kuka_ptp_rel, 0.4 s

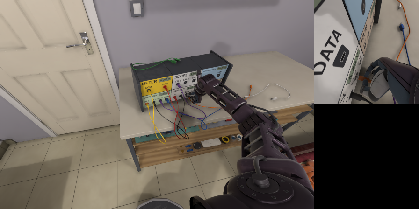R joints 39 56 -35 75 56 -71 125, 565 -406 839, 56 47 -68, -15 -75 -64, 1, tips 14 29 91, 17 47 93, 5 38 52, -9 36 47, -18 35 43. Torso joints 642. Base. Head -22 47. Camera 124 -33 1363, 64 -25 -73, -37 -93 0

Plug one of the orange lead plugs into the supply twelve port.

GRIP(0.6)
SET_thumb({thumb_x 1.3, thumb_y 7.7, thumb_z -5.6})
SET_index({index_x 2.7, index_y -5.9, index_z -5.9})
